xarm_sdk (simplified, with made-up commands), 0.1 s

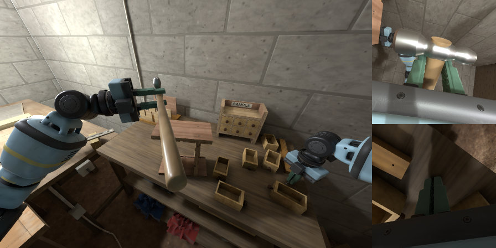R 464 -472 841, 0 0 -100, -96 -26 0, 3. L 546 38 1191, 18 -98 2, 2 2 100, 25. Base. Head -4 35. Camera 201 -7 1331, 82 -6 -57, -7 -100 0
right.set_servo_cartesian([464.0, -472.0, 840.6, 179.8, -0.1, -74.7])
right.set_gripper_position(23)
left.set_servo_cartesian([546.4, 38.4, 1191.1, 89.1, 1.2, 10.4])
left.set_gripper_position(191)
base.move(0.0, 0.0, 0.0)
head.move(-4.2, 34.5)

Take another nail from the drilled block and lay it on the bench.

right.set_servo_cartesian([463.6, -473.3, 837.9, 179.8, -0.2, -74.8])
right.set_gripper_position(2)
left.set_servo_cartesian([546.0, 38.4, 1192.2, 89.0, 1.3, 10.4])
left.set_gripper_position(0)
base.move(-0.1, 0.2, 0.0)
head.move(-4.1, 34.5)
